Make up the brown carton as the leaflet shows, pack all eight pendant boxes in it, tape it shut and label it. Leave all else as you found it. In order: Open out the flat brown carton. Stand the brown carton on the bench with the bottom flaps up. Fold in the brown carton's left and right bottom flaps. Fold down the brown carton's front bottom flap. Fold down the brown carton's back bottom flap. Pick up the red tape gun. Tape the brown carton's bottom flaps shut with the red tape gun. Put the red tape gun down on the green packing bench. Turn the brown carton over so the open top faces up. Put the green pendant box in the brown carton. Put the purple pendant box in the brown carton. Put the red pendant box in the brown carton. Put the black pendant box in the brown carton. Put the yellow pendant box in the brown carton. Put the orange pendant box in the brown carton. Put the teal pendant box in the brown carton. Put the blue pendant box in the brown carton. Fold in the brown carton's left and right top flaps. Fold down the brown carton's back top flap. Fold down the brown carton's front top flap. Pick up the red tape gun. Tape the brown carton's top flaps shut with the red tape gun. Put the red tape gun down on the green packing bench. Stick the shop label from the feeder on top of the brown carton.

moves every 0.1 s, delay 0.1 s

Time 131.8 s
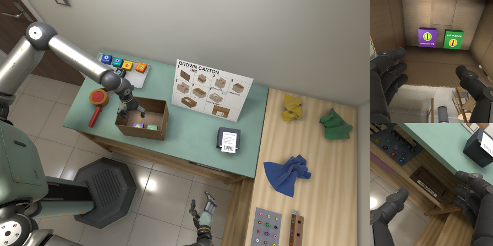C570 R519784252498555583583454532070t500455645i523543647m500543646r477543647e445704194 L433751357499599489599500487075t500548645i523454646m500455646r477455646e368654391

L468492548501479501500
L462504555502473500500
L461509555502470500500
L463512553501469500500
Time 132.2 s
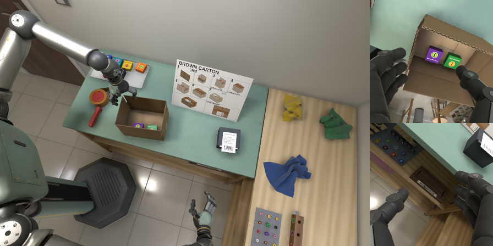C570 R519784253498555583583454532070t500455645i523543647m500543646r477543647e445704193 L420748378502600490598500521075t500548645i523454646m500455646r477454646e352652402

L464514551501469501500e459513520
L464516551501469501500e460513516
L464517551501468500500e460517514
L464519551501469499500e462518511
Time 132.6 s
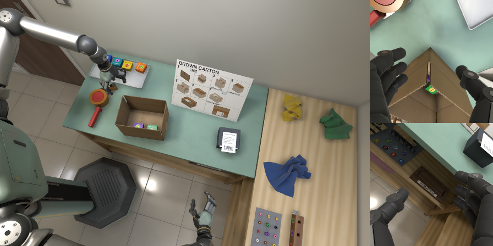C570 R519784253498555583583454532070t500455645i523543647m500543646r477543647e445704194 L404754401505600493577500564075t500548645i523454646m500455646r477454646e332658412

L464521551500470499500
L465522549500471499500
L466525549500473499500
L467529548500476499500
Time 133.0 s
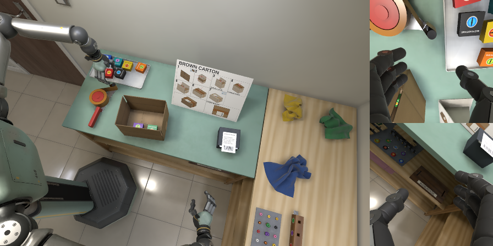C570 R519784253498555583583454532070t500455645i523543647m500543646r477543647e445704194 L389764423509600496540500591075t500548645i523454646m500455646r477454646e314667416

L468533546500478498500e482523501
L470538542500484498500e487525501
L474540537500491499500e498521501
L481539526500495500500
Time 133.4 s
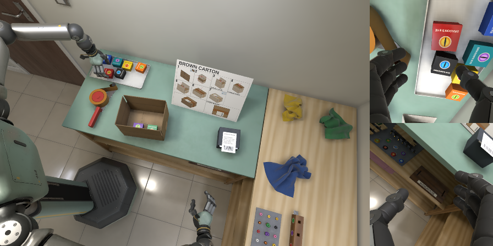C570 R519784253499555583583454532070t500455645i523543647m500543646r477543647e445705193 L375780443512599498513500599075t500548645i523454646m500455646r477454646e304677416

L489535515
L496520505
L499505500
hold
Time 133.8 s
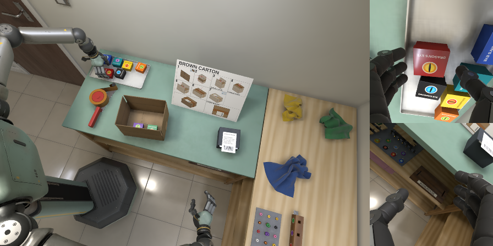C570 R519784253498556583583454532070t500455645i523543647m500543646r477543647e445704194 L371792449512599498510501599075t500548645i523454646m500455646r477454646e307682417

hold
L501506499500501500500t500498500i500502500m500502500r500502500
L502514500500503500500t500494500i500506500m500506500r500506500
L502512500t500491500i500509500m500509500r500509500
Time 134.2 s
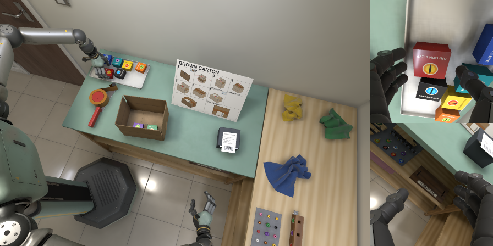C570 R519784253499555583583454532070t500455645i523543647m500543646r477543647e445704194 L372794449512599498511500599074t500547645i523455646m500455646r477455646e308683417

L501507499t500489500i500511500m500511500r500511500
L499502499t500492500i500506500m500506500r500506500
L498500499t500496500i500502500m500502500r500502500
Lt500493499i500503500m500503500r500503500
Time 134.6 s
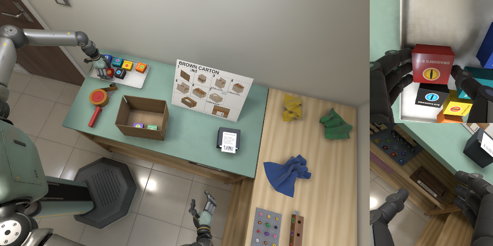C570 R519784253498555583583454532070t500455645i523543647m500543646r477543647e445704194 L372797449512599498513500599055t500538645i523465646m500465646r477465646e310684417

Lt500490498i500505499m500505499r500505499
hold
Lt500491498i500506499m500507499r500506499
L499495499t500491499
L500488499
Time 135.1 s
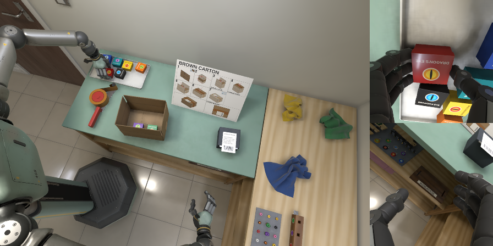C570 R519784253498555583583454532070t500455645i523543647m500543646r477543647e445704194 L372798449512599498513500599052t500536644i523466646m500466646r477466646e310684417

L504472500
L511456499
L523448496500497500500
L534446493500494501500e522479500
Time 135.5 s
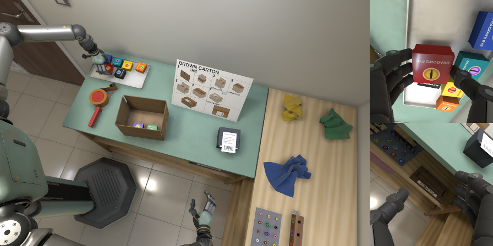C570 R519784253499555583583454532070t500455645i523543647m500543646r477543647e445704194 L376783449512599498512500599052t500536645i523466646m500466646r477466646e308681417

L541450488500489501500e531479499
L545453482499483501500e536481497
L544459473499477502500
L543463466500473502500e539480492
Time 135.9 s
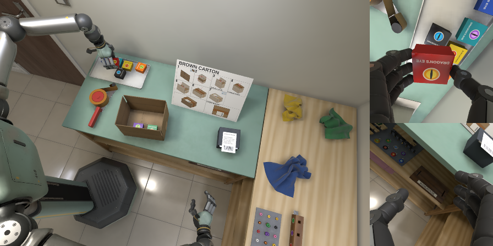C570 R519784253498555583583454532070t500455645i523543647m500543646r477543647e445704194 L395762443511599500491501600052t500536645i523466646m500466646r477466646e318672416

L541467459500471502500e538479490
L537471454499469501500e539477487
L535475447500466500500e538473484
L530479444500466501500e537474481
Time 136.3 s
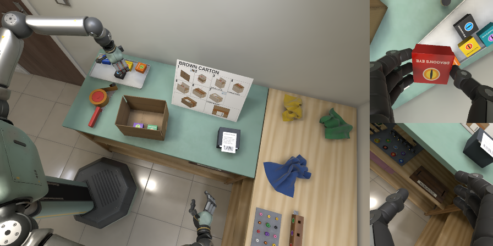C570 R519784253499555583583454532070t500455645i523543647m500543646r477543647e445704194 L413748424508600505448500585052t500536645i523466646m500466646r477466646e334663412

L526483442500467500500e538476478
L525486439501466500500e538478475
L522491438501468499500e538480472
L521495437501470499500e539489471
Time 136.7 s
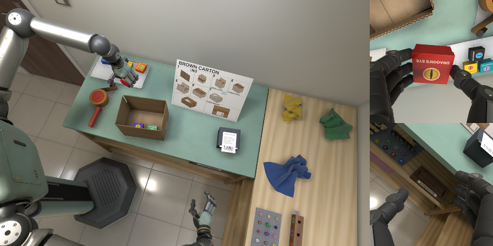C570 R519784253498555583583454532070t500455645i523543647m500543646r477543647e445704194 L425742398504599510413499549052t500536645i523466646m500466646r477466646e349651403

L520501438501474499500
L520509441500479499500
L515527457500488499500
L508545476500495499500
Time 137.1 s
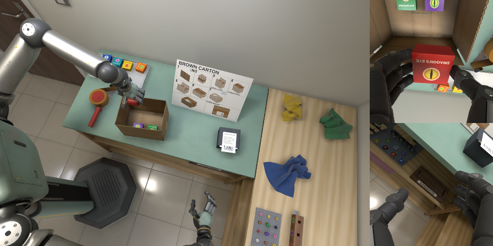C570 R519784252498555583583454532070t500455645i523543647m500543646r477543647e445704193 L435744371501599512401499516052t500536645i523466646m500466646r477466646e366650391

L499558494
L492563506e508536505
L490566508e506535504
L492562505
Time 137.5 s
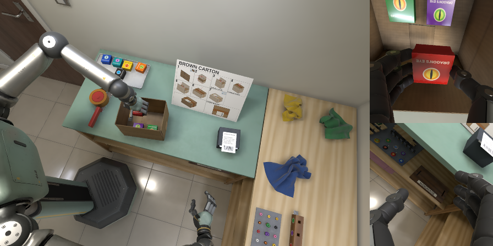C570 R519784253498555583583454532070t500455645i523543647m500543646r477543647e445704193 L434771369501599513401499514052t500536645i523466646m500466646r477466646e374664389

L495553502
L497543501
L499528500
L498517501
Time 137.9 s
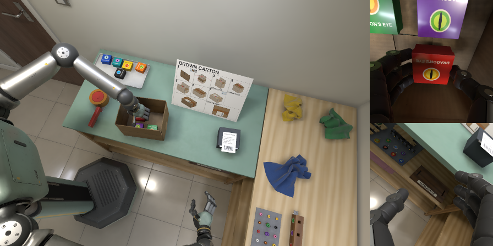C570 R519784252498555583583454532070t500455645i523543647m500543646r477543647e445704193 L433793370501599513401499514052t500536645i523466646m500466646r477466646e376678389

L498511501
L498507501
L499503500
hold
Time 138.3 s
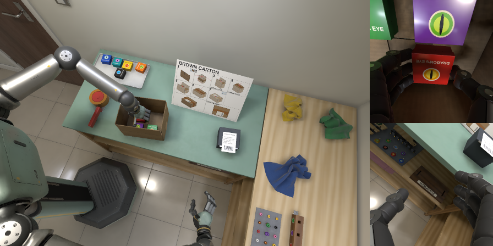C570 R519784252499555583583454532070t500455645i523543647m500543646r477543647e445704193 L433797370502599513401500514051t500536645i523466646m500466646r477466646e377682388

hold
L498501500t500493499i500504500m500504500r500504500
L498500500t500497500i500501500m500501500r500501500
Lt500501500i500499500m500499500r500499500
L498499500e503497497
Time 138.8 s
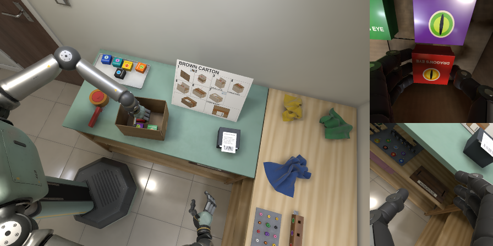C570 R519784253498555583583454532070t500455645i523543647m500543646r477543647e445704194 L433797370502599513401500514052t500536645i523466646m500466646r477466646e377682388

L498498500t500501500i500499500m500499500r500499500
L499494500t500501500i500499500m500499500r500499500
L498478501t500503500i500497500m500497500r500497500
L498460501t500507500i500493500m500493500r500494500
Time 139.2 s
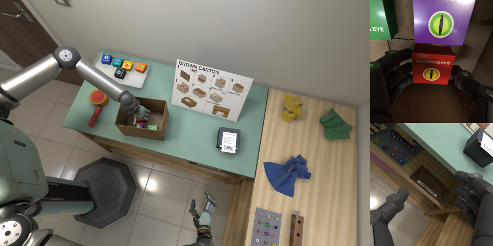C570 R519784253498555583583454532070t500455645i523543647m500543646r477543647e445704194 L433796370502599513401500514055t500538645i523465646m500465646r477465646e377681388

L500447499t500510500i500490500m500490500r500490500
L502438498t500508500e495463499
L504437495
L506437494t500502500e498464491
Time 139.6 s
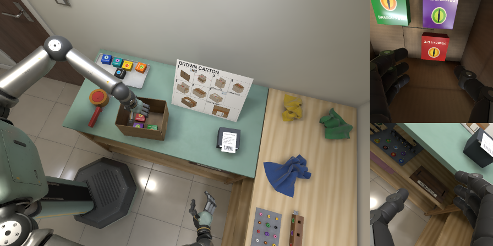C570 R519784253498555583583454532070t500455645i523543647m500543646r477543647e445704193 L434775370502599512401500514072t500546645i523456646m500456646r477456646e374668390

L503442499e496460489
L497448508e490464494
L485470528500502501500e479481510
L473492548499503500500e469495524
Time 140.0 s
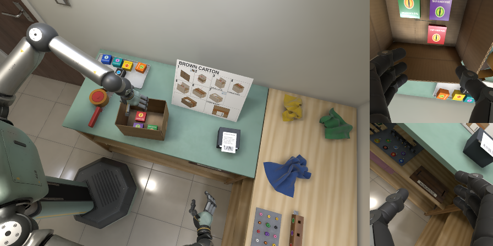C570 R519784252498555583583454532070t500455645i523543647m500543646r477543647e445704194 L435749369502599513401500514075t500547645i523454646m500454646r477454646e370651388

L468507557499503500500
L469512556500504500500
L469516555501504500500
L470517551501504500500
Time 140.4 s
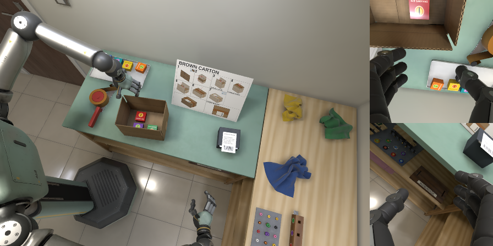C570 R519784253498555583583454532070t500455645i523543647m500543646r477543647e445704193 L423750392502599512402500519075t500547645i523454646m500454646r477454646e354651400

L470520552500504500500
L470522552500504500500
L470525552500504500500e474524516
L471528551500503500500e477528514
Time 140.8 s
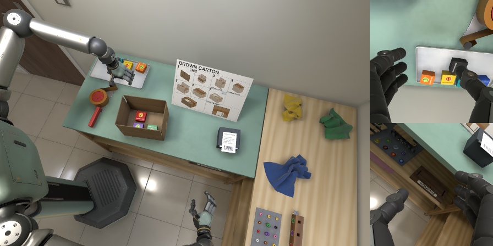C570 R519784252498555583583454532070t500455645i523543647m500543646r477543647e445704194 L410758415503599511403500525075t500547645i523454646m500454646r477454646e340658409

L472532549501503500500e479532512
L474535546501503500500
L476539541e492528505
L480543535501501499500e497530503
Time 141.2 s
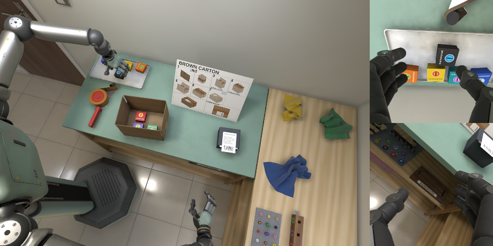C570 R519784253498555583583454532070t500455645i523543647m500543646r477543647e445704194 L398773437503599511405499530075t500547645i523454646m500454646r477454646e330670414

L486541524
L492534513
L497519504
L498506500500500500500
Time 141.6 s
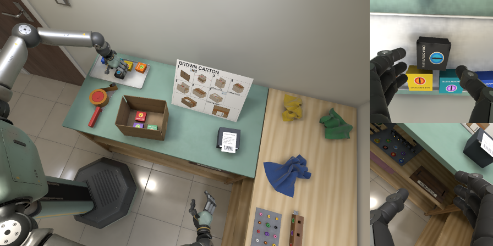C570 R519784253499555583583454532070t500455645i523543647m500543646r477543647e445704194 L392790448503599512405500531075t500547645i523454646m500454646r477454646e329681415

hold
hold
L499507498t500496500i500504500m500504500r500504500
L498514498t500493500i500508500m500507500r500508500
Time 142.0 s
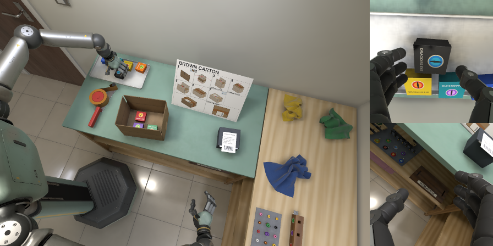C570 R519784253498555583583454532070t500455645i523543647m500543646r477543647e445704194 L392792449503599512405500531075t500547645i523454646m500454646r477454646e330682415

L498513499500501500500t500490500i500511500m500511500r500511500
L499507499t500488500i500512500m500512500r500512500
L499502499t500499500i500501500m500501500r500501500
Lt500495499i500502500m500502500r500502500
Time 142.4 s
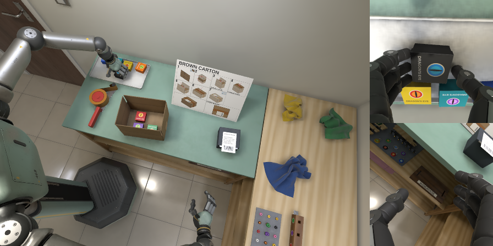C570 R519784253498555583583454532070t500455645i523543647m500543646r477543647e445704194 L391797448503599511405499532057t500539645i523464646m500464646r477464646e331685415

Lt500492499i500503500m500503500r500503500
Lt500489499i500506500m500506500r500506500
Lt500490499i500506500r500506500
Li500507499m500506499r500507499
L499496500t500490498
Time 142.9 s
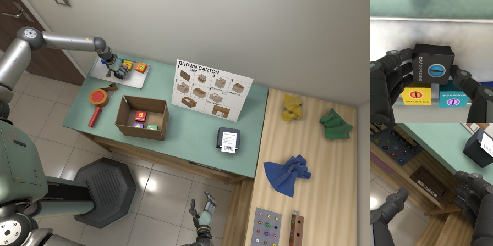C570 R519784253498555583583454532070t500455645i523543647m500543646r477543647e445704194 L391797448503599511405500532052t500536645i523466647m500466647r477466647e331685415

L499489499
L501473497
L503457494
L508447486e496475500
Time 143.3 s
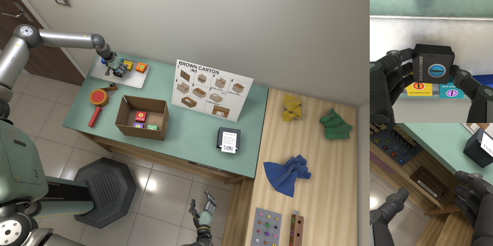C570 R519784253498555583583454532070t500455645i523543647m500543646r477543647e445704194 L392790448504599512405500532051t500536645i523466646m500466646r477466646e329682415

L513443478500499500500e502472498
L518447470500498500500
L522453464500498500500
L525459460500497501500
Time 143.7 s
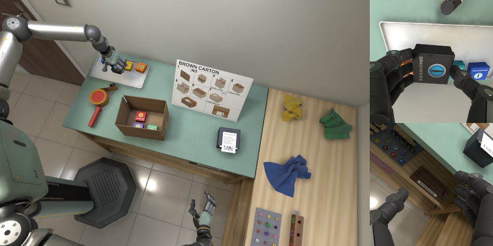C570 R519784253498555583583454532070t500455645i523543647m500543646r477543647e445704194 L399766437504599512405500530051t500536645i523466646m500466646r477466646e327671415

L528463457499497501500e529476489
L530469454499497500500e534471485
L531472452500496500500e537471481
L531476451500496500500e539475478
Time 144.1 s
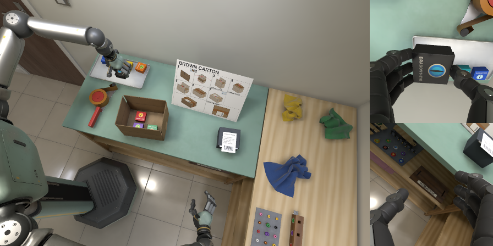C570 R519784253498555583583454532070t500455645i523543647m500543646r477543647e445704194 L412751417503599512403500525051t500536645i523466646m500466646r477466646e337660411

L532480450499496500500e541478474
L532484449499497500500e541483472
L533486448500497500500e542484468
L533491449500496500500e542489466
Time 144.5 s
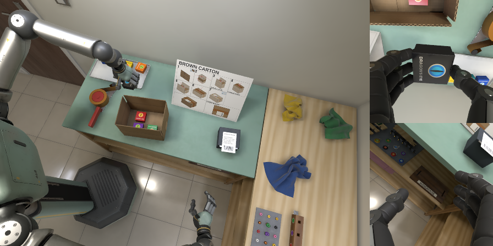C570 R519784253498555583583454532070t500455645i523543647m500543646r477543647e445704194 L427743395502599512402500520051t500536645i523466646m500466646r477466646e353650400

L533496449499496500500e541497465
L532504449499497500500e541507465
L531514452e540513465
L525532467500499499500
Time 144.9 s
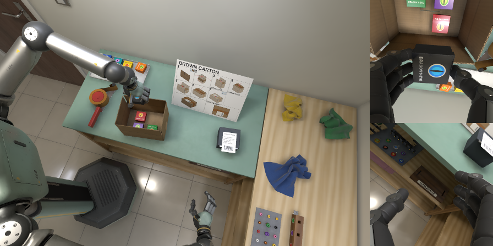C570 R519784252498555583583454532070t500455645i523543647m500543646r477543647e445704194 L442743372501599512401499514051t500536645i523466646m500466646r477466646e371648385

L518549484
L513558498
L510560506
L507562506
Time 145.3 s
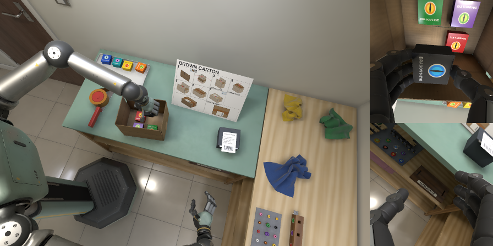C570 R519784253498555583583454532070t500455645i523543647m500543646r477543647e445704194 L451765366501599512401499514051t500536645i523466646m500466646r477466646e383661376

L505561503
L502551501
L500541501
L498527502
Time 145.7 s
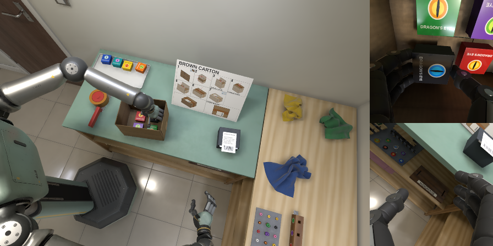C570 R519784253498555583583454532070t500455645i523543647m500543646r477543647e445704193 L454789367501599512401499514051t500536645i523466646m500466646r477466646e388679373

L498517501
L498510500
L498508500
hold
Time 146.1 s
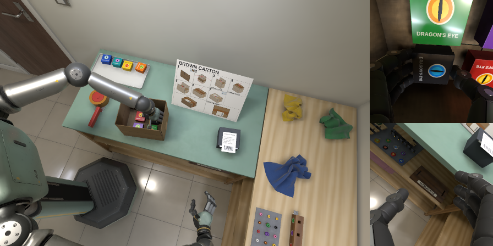C570 R519784253498555583583454532070t500455645i523543647m500543646r477543647e445704193 L454797367502599512401500514051t500536645i523467646m500467646r477467646e389686371

hold
hold
L498502500t500492499i500504500m500503500r500504500
L498501500t500497500i500501500m500501500r500501500
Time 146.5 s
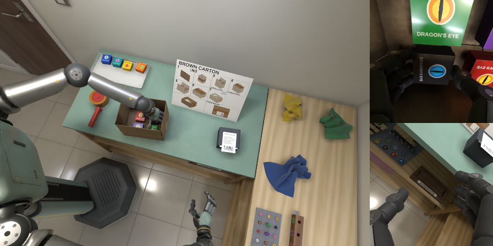C570 R519784253498555583583454532070t500455645i523543647m500543646r477543647e445704194 L454797367502599512401500514052t500536645i523467646m500467646r477467646e389686371

L498500500t500501500i500499500m500499500r500499500
hold
L498498501t500501500i500499500m500499500r500499500
L498494501i500499500m500499500r500499500
L498478500t500503500i500497500m500497500r500497500e502484501
L498460500t500507500i500493500m500493500r500493500
